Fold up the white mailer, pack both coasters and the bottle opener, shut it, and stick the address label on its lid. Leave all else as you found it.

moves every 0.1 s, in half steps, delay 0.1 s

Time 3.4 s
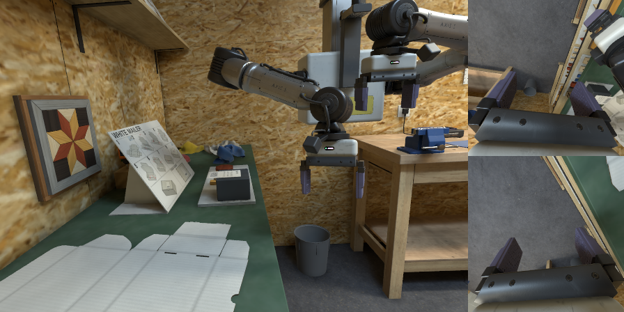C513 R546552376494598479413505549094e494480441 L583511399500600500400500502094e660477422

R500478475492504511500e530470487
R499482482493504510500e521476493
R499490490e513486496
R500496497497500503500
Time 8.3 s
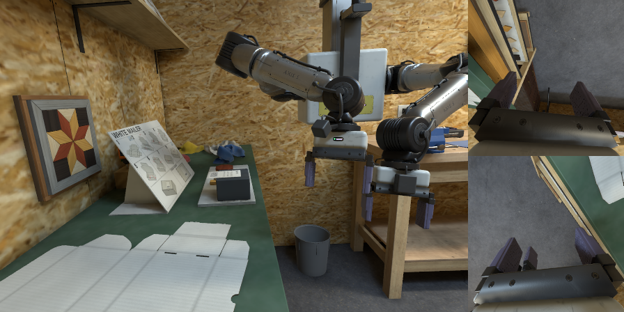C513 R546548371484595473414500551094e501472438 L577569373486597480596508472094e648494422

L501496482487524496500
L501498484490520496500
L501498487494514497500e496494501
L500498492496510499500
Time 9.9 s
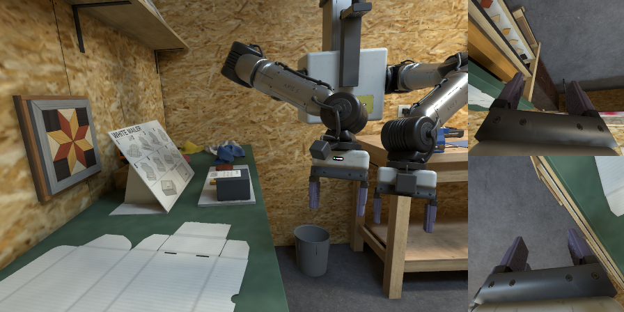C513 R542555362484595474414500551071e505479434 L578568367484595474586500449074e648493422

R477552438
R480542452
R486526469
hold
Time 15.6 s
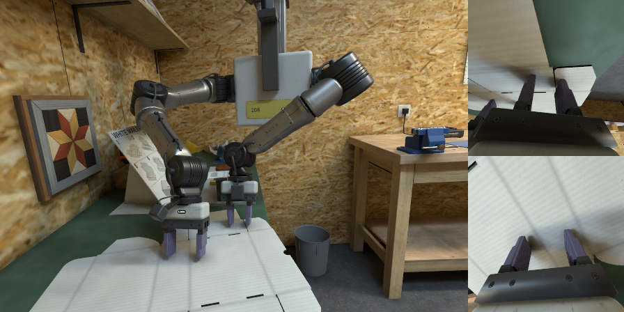C513 R466583376495595469401500516060e432499451 L496583408494595469599501483036e566493414

R506476506 L527454476510498513500
R501458496500498500500 L540462438520494525500
R516460499500490500500 L554482418530492530500
R535476510500480500500 L562496418537494531500
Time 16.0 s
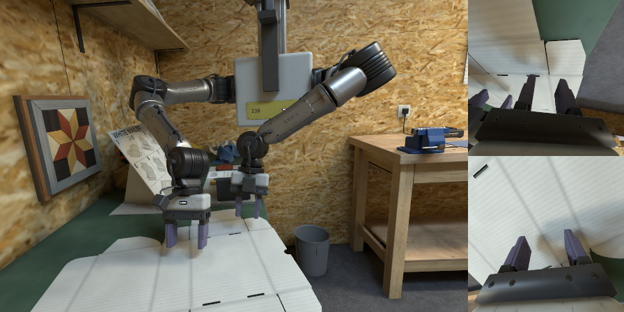C513 R467578377495595469401500515060e432495451 L503575402484596479598514487036e578489411

R544492513500474500500 L564502419535494535500
R545500511500472500500 L561498414527490541500
R542502508500474500500 L555496414511486545500
R537502508500478500500e511496494 L551498418500484551500e595556521
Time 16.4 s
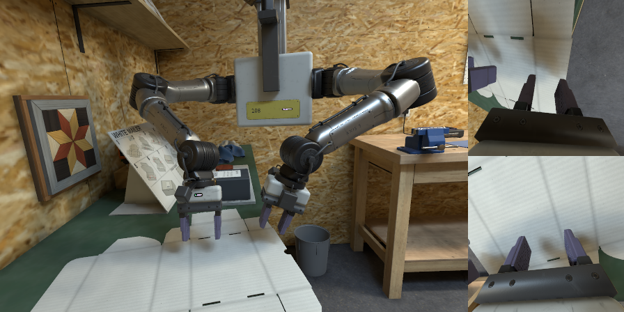C513 R475576379500595469400500498060e432493451 L515575386462592498592538497036e603498411

R528502508500482500500 L547500422496482552500
R520502506500486500500 L545502424494482551500
R511502503 L541510434497486542500
L534516449500490531500
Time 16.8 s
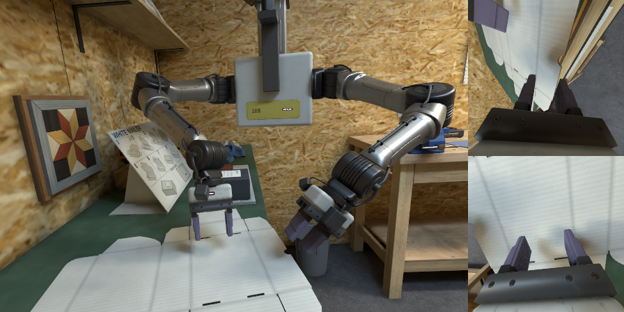C513 R482576380505595469401500484060e434492450 L527575367429570489569572508036e620513416

L517512472500494517500
hold
hold
hold
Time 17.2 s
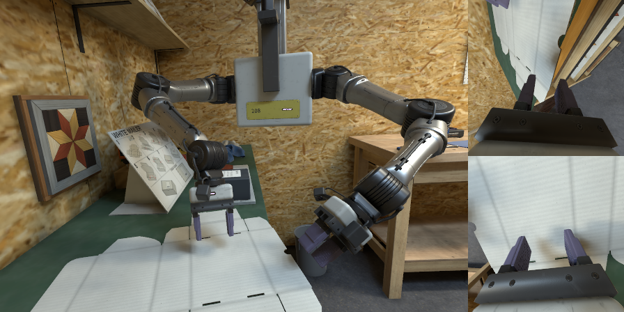C513 R482576381505595469401500484060e434493450 L530577361422562486561579510036e623523420

hold
hold
R499518501500498500500 L503510500
R499534501 L506522503
R500538503 L501534504
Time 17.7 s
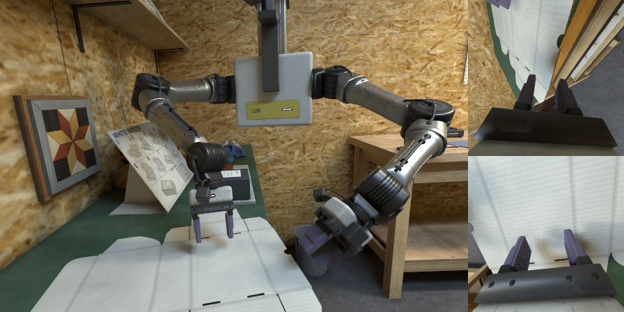C513 R482577380505595469401500483060e434494450 L530577361422562486561579510036e623523420

R501528501 L493536501
R499522499 L484528496
R499520499 L479516496
R499518499 L487510499e484500496
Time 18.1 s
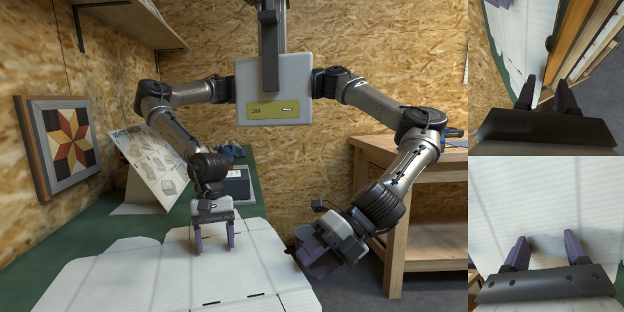C513 R482583381505595469402500483060e435498449 L528584361422562487561579510036e620528421

hold
hold
hold
hold
hold
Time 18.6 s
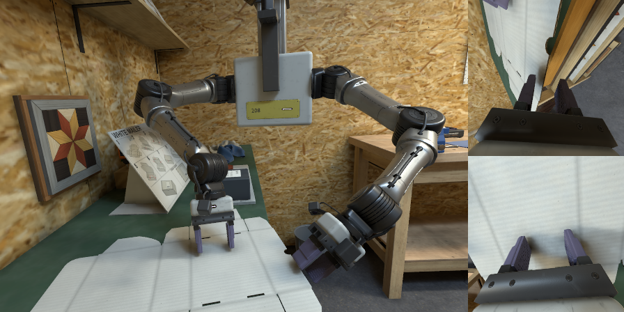C513 R482584381505595470402500483060e435498449 L527585362422562487561579510036e618528421

L503498500
hold
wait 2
L482502499
L462500496
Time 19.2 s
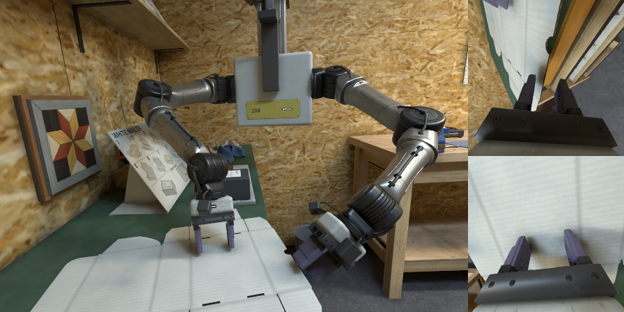C513 R482584381505595470402500483060e435498449 L527585361422562486561579510036e619528421

L460482497501500496500
L473464496503500492500
L479454496501500487500
L473452499504500484500e473440473
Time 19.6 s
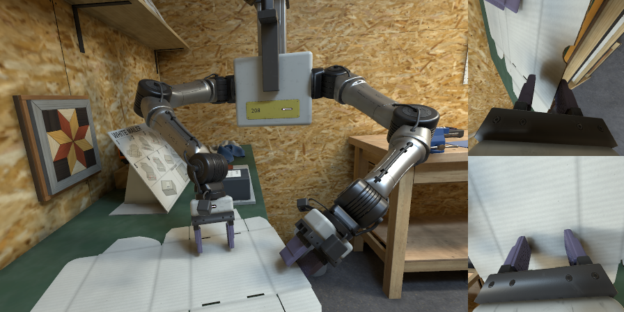C513 R482584381505595470401500483060e436498449 L521583361424563487562577511036e613525418

L462456499506500480500e459432473
L456468496504500476500
L456490496506500469500
L460510497507500462500
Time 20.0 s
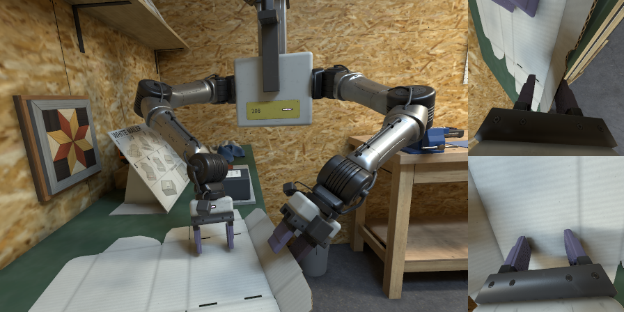C513 R482583380505595469401500483060e435498449 L516574359433573489572568513037e605512413

L473522501507500459500
L484530507507500462500
L499524507507500462500
L507516504507500462500
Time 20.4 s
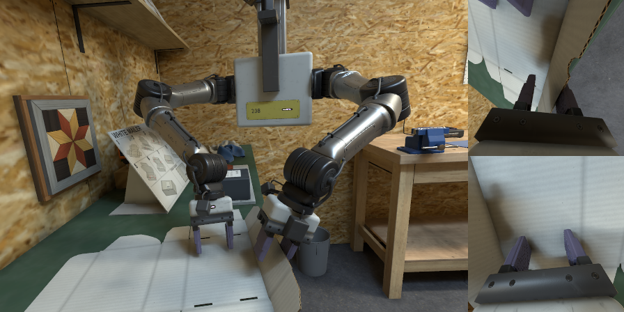C513 R482583380505595469401500483059e435498449 L510577358459591493590542515037e588507411

L504508504503498475500
L501504504501498490500e479490501
hold
hold
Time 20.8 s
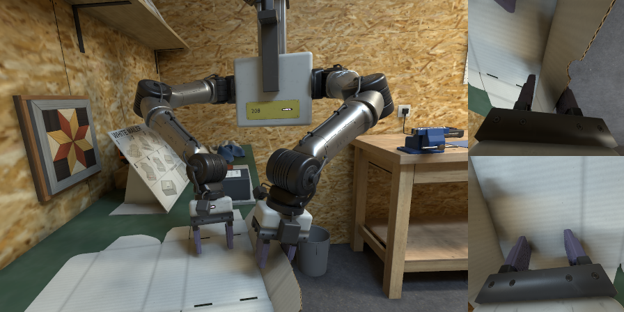C513 R482583380505595469401500483059e435498449 L511578359476597495596525516036e579505412

R503518508501500499471 L494502500500502500463
L492502497500504500500
L490502499501506501500
R503514508 L490502499501506501500
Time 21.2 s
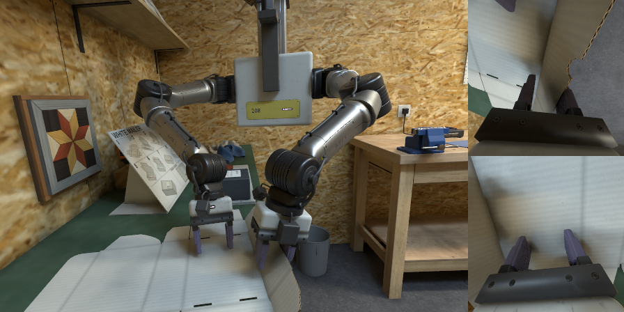C513 R482583380505595469401500483060e435498449 L511579358476597496596524515037e577505412

R503492514e497482500 L492504497500506500500
R501462518e486466506 L489502497500504500500
R504422521501500501500e482444510 Le489506503
R517406523506502506500e492434506
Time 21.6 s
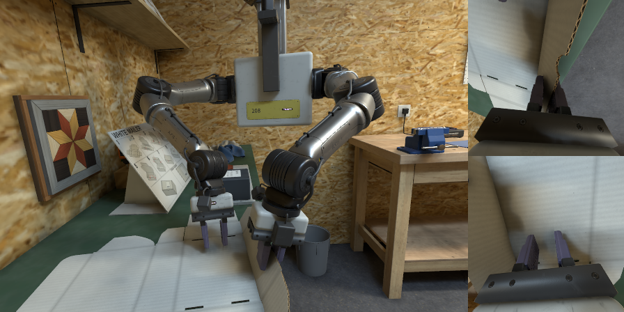C513 R482580382505595470401500483030e434495450 L508578357475597497596526511009e574507413

R555430521517506517500e544446479
R591466514527508527500e602470452 L511514503501500496500
R612488507531510531500e640492442
R605502509531510531500
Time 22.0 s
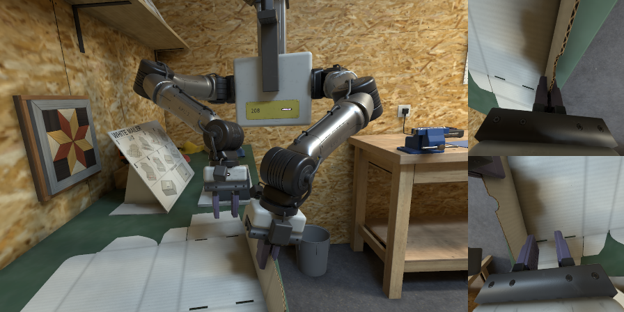C513 R492566386493598480401491486030e443484446 L507577356474596497596526510002e574507413

R566530507523508523500
R524554504511504511500
R497564503
R490558501
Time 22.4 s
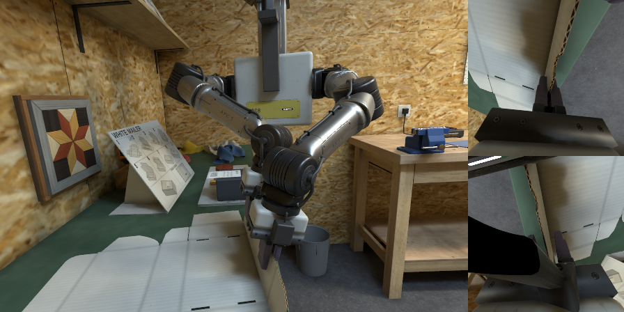C513 R506569386477597497403477489030e464490439 L508577356474596497596526510002e574507413

R493534501
hold
hold
hold
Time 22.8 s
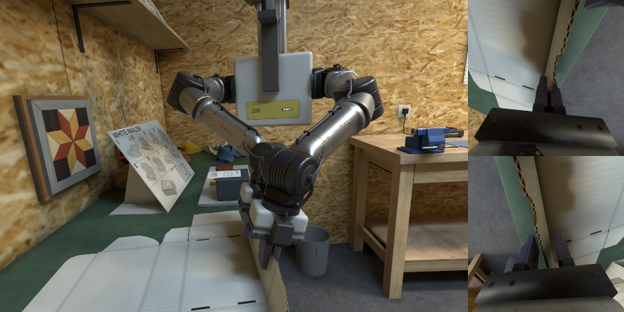C513 R505579387476597497403476489030e465495439 L508577356474596497596526510002e574507413

hold
hold
R503502503
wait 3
R503502503501500501470 L506514506501500496540
L506514506501500496540
L506514506501500496540
L504512504501498496540
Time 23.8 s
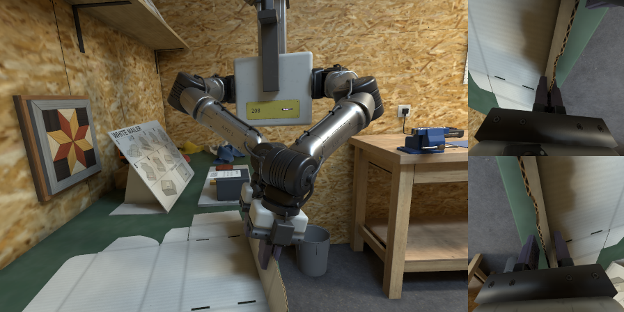C513 R505579387476597498404476489029e465496439 L508577356474596497596526510002e574507413

L499502501500500497540
L500498500500500500540
L508484503500500500540
R504508504500500497500 L513464501501500499540
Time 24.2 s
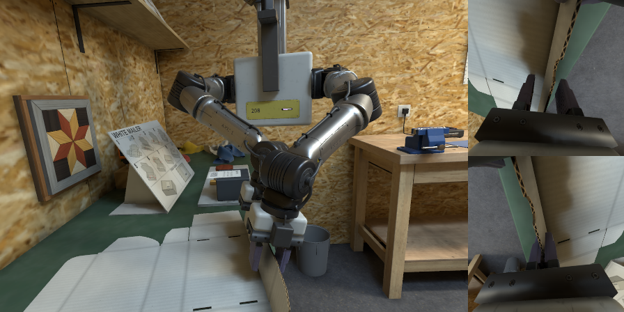C513 R505578386475597497404475489003e465495439 L508578357475597497596525511043e574507414

L516440501500500500540
R499508504500498497500 L518432504500498500533e538444487
R479508507500484497500e476488504 L506452511500484500500
R453508513500468497500 L487484521501468499500
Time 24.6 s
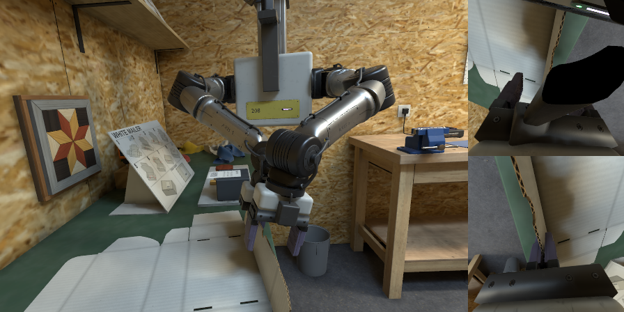C513 R505578387475597497404475489002e465495439 L511567357476597497596525511079e581499411

R431508524501454499500 L475502540503454500500
R425508535501444499500 L469502551504444499500
R434508541501442499500e407490531 L473502552506440497500
R439508544501442499500 L472502551507440496500
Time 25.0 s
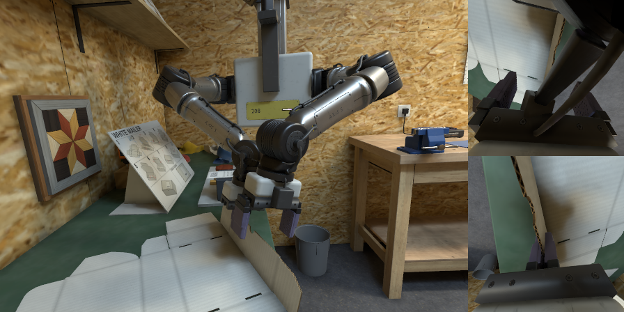C513 R493578391477597490412475459002e452490442 L507565364478597491588523541094e582493411

R441508540501442499500 L472502545510440496500
R442508535501444499500e424498540 L470504538511440497500e463484508
R443508534501444499500e419516547 L473502533511440500500e466484508
R446508531501444499500e426514545 L479502530513440501500e473490507
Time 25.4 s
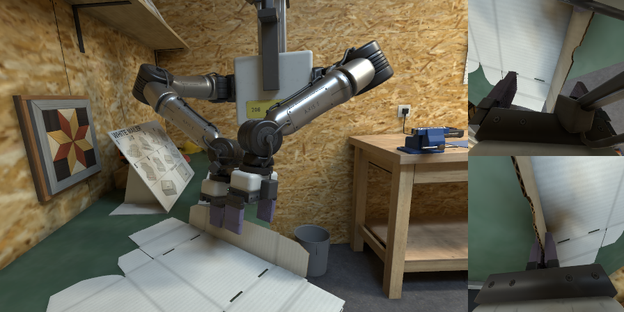C513 R482578397483597482434475429002e435488449 L502566373485598489566519573094e575487412

R449508525501444499500e436506544 L486500517516442501500
R450508518501446499500e442512544 L492504503517442503500
R453508513503448500500e446520542 L500504492518442504500
R456508510503448500500e456512538 L511504483518444507500
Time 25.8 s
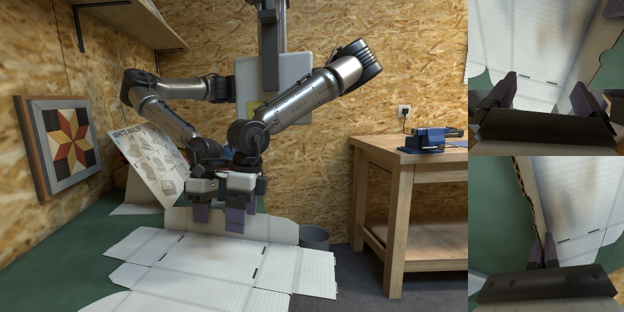C513 R470578403493597476473475407002e421489459 L498566377488599494522509597094e570486413

R462508507503450500500 L528502472520446511500
R466508503503452500500 L541504462521446516500
R472508500503456500500 L558506456521450518500
R475508500503462500500 L571504452521454521500
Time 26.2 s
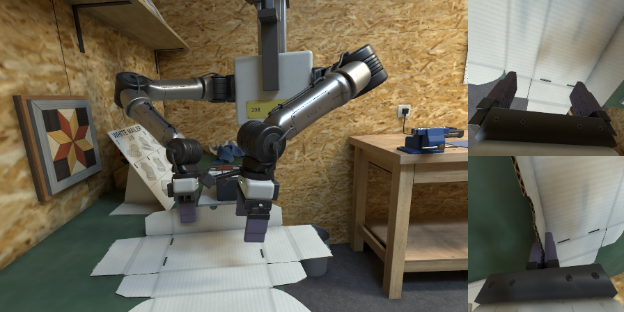C513 R463578404501597475505475403002e413490466 L501567373483598501486496599094e575490412

R479508499503466500500 L581504451520458523500
R483508497501466501500 L583502456518460524500e585520494
R486508497501470501500e497500503 L588502463516464524500e589514499
R489508497503472500500 L589502470514468523500e592518504
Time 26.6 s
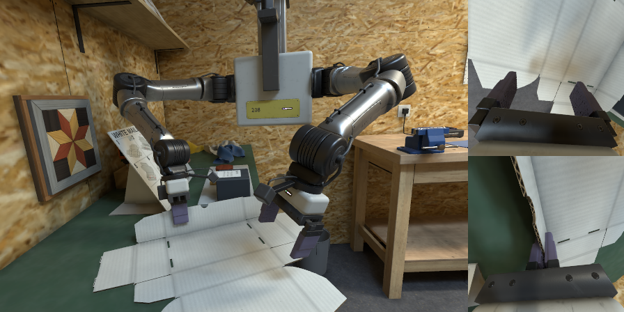C513 R458578403508597477532475409002e411490469 L517567362466594507456477587094e592496410

R492508497501476501500 L582502475511472520500e581520507
R493508499501480501500 L568502480510478516500e564516510
R494508500501488501500 L538500490504488510500e537508506
L514502497501496504500e513504501
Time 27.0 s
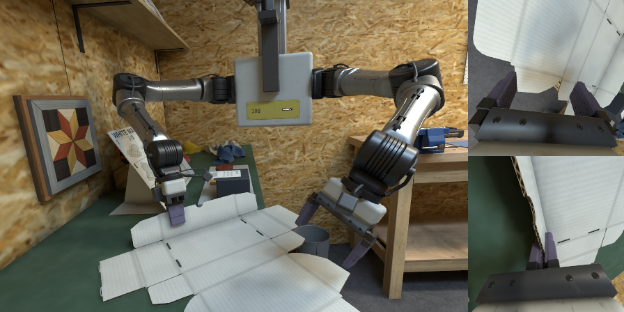C513 R456578402513597478550475417002e410490469 L536567356449586506441460570094e609499411

R497508503
hold
hold
hold
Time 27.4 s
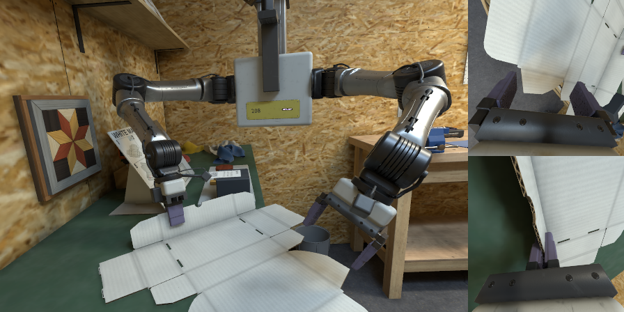C513 R456578402513597478551474418002e410490469 L538567355447584506441458569094e611500412

L499502501
hold
L499502501
hold
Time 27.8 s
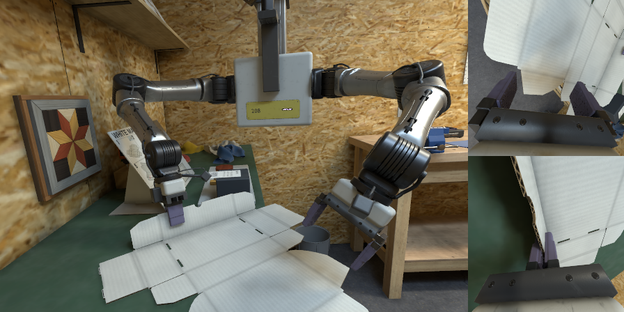C513 R456578402514597478552474418002e410490469 L537568355447584506441458569094e611500412

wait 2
L501500501 B500501499
R500508500 L504500501500498500500 B500502498
R503508497504498501500 L507500501 B499503495
R504508493 L510500501500496500500 B499504493
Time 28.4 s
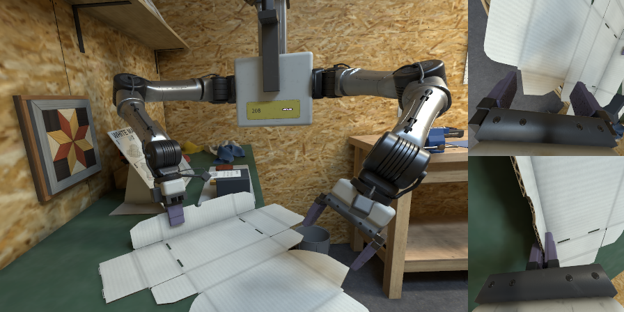C513 R456578402513597479552475418002e410490470 L538568355447584505441458569094e611500411

R506508492501496501500 L513500501 B499506490
R506508489501496501500 L516500499500496500500 B498507488
R507508484503496500500 L517500500501494499500 B498508486
R507508484503494500500 L518502501501492499500 B498510484
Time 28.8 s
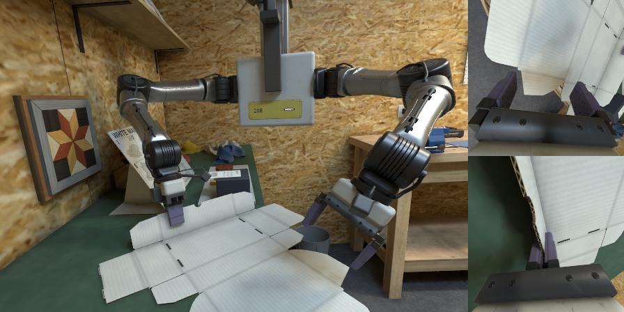C513 R456578402513597479552475418002e412491472 L537568355447584506441458569094e613499410

R508508480503494500500 L521500499500492500500 B497511482
R510508479501494501500 L523500500500492500500 B496512480
R511508477503494500500 L524500499500492500500 B496512479
R510508476503492500500 L524500499500492500500 B496513478
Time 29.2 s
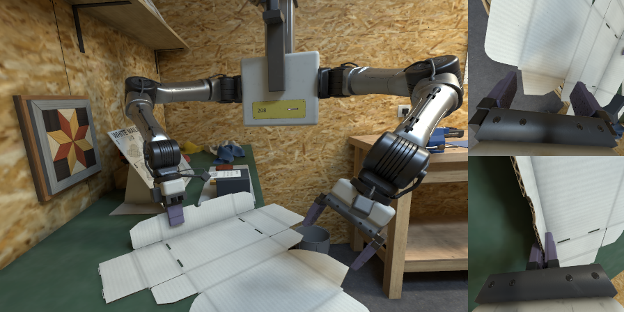C513 R455578402513597478552475418002e417493475 L537568355447585506440458568094e615498407

R511508475504492501500 L525500497500492500500 B496513477
R511508472504492501500 L527500499500492500500 B496513477
R511508472503492500500 L525500497500490500500 B495513477
R511508472503492500500e524510473 L527500496500490500500e520488503 B494514476
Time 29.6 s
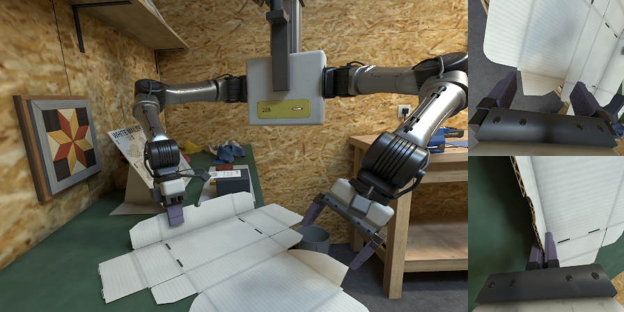C513 R455578402513597479552475418002e423495479 L537568355447585506441458569094e618497403

R510508473503492500500e525508472 L527502496500492500500 B495514476
R510508473504492501500 L527502496500492500500 B495513477
R508508472504494501500 L525502494500490500500 B494512478
R508508475503494500500 L523500497500492500500 B494511479
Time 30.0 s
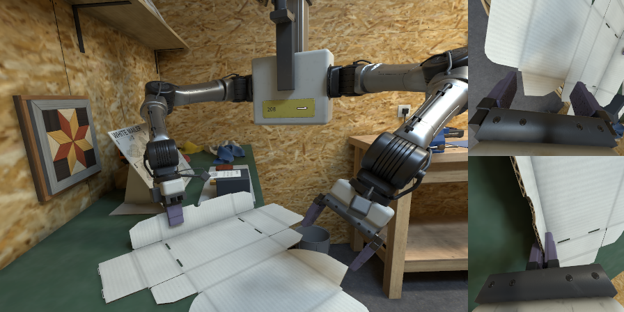C513 R455578402513597479552475418002e431497483 L537568355447585506441458569094e620496399

R508508477503494500500 L523500494500492500500 B495511480
R507508479504494501500 L520500494500494500500 B496510482
R507508479504496501500 L518500496500494500500 B495509484
R504508482503496500500 L516500496500494500500 B495508486
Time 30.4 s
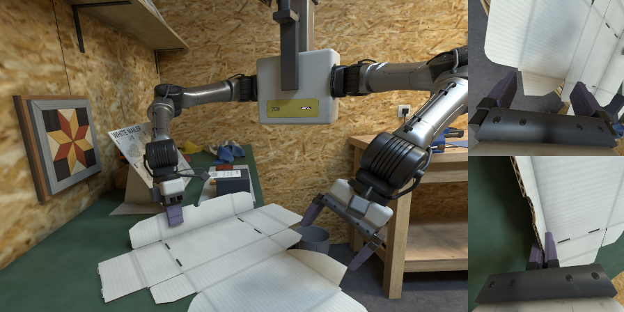C513 R455578402513597479552475418002e438499486 L536568355447585506441458569094e621495396

R506508486503496500500 L513502499500494500500 B496507488
R506508489 L511500497 B497505490
R504508493503498500500 L508500500500498500500 B498504492
R501508496 L506502500 B499502494
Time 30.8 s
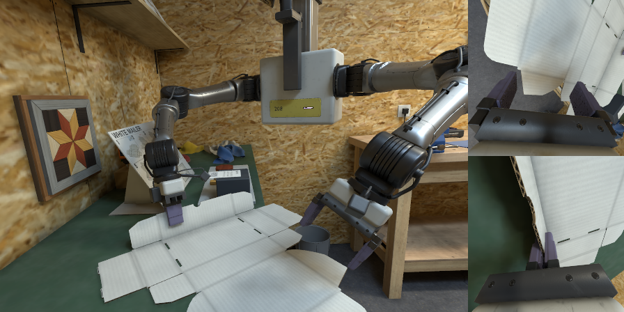C513 R455578402513597478551475418002e443501488 L536568355447585506441458569094e622494394

R500508500
hold
hold
hold
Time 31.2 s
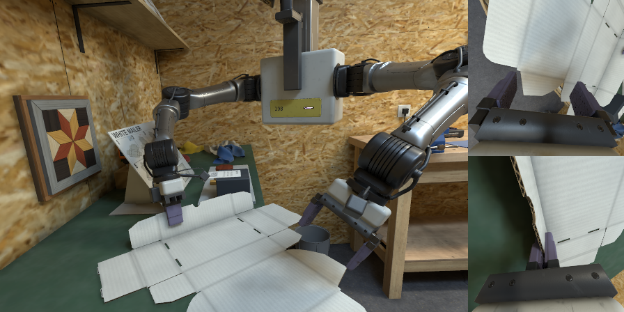C513 R454578403513597478552474418002e444502488 L536568355447585506441458569094e622494393

R499490499503500494500 L506518503
R496480499508500489500 L510534507500498500500
R494476497511500486500 L513540510
R497478497510500487500 L511536506500498500500
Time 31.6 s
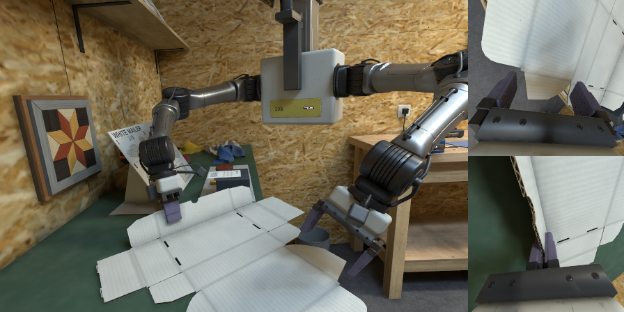C513 R454575402518596481551474418002e444502488 L537572356447585506441458569094e623496394

R499486499506500492500 L508524503
hold
hold
hold
hold
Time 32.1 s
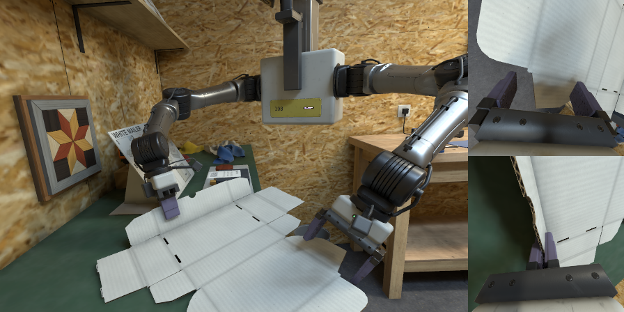C513 R453573402523596484549474417002e445502487 L539576357447585506440458569094e624499394

hold
R500500500
R499500499
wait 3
L490504518
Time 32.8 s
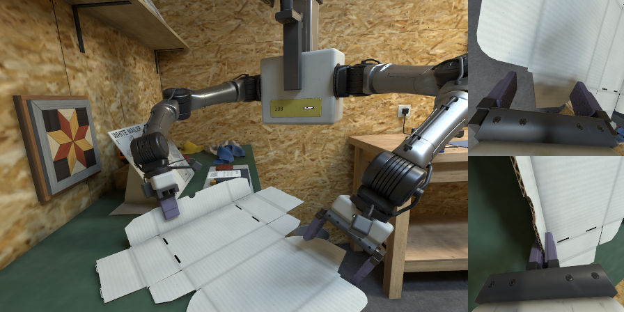C513 R453573402523596484550474417002e445502487 L539576357447585506440458569094e624499394

L480502534
R500502503500502500500 L479488533e492478497
R500506503500502503500 L483468520e494470497
R501510501499500504500 L487454513e501466499
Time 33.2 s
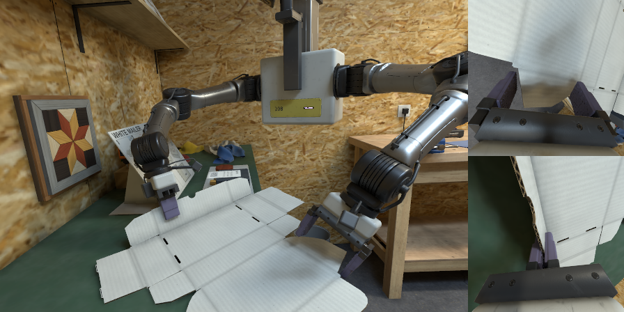C513 R453573402523596483549474417002e445502487 L535576362447585506440458568094e623497394

R506510500497500506500e499502499 L489448514e503464500
R508512500494502506500e497496503 L486448520e504462504
R507512499494502506500 L484450527e504466501
R506510497496502504500 L484454535e506464503
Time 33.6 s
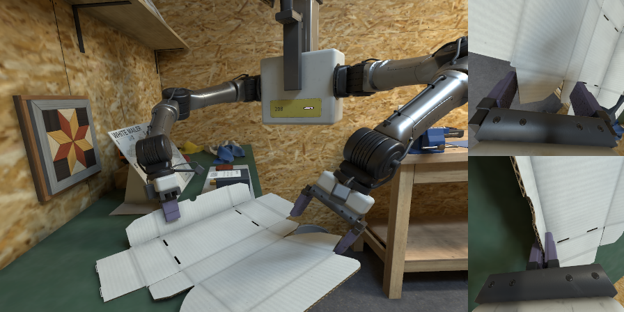C513 R453575403518597481551475418002e444502488 L533565365448585505439459568094e623488394

R506506497497502503500 L487456541
R504504499 L489460542
R503504500497504503500 L490460541e516482504
R503506497497504503500 L490460538
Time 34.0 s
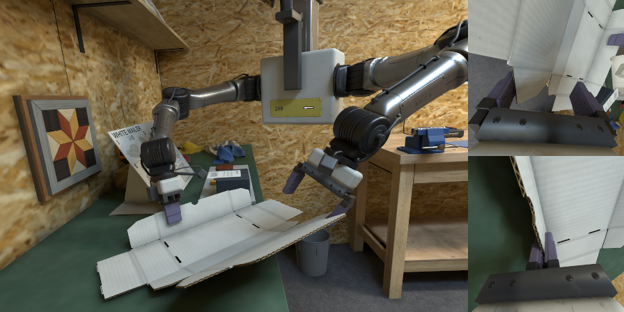C513 R454577403516597480552474419002e444502488 L531557371447585505440459568094e625480394

R503504497 L493464535501500501500
R501502499499504501500 L496480521
L497494508
L499500501
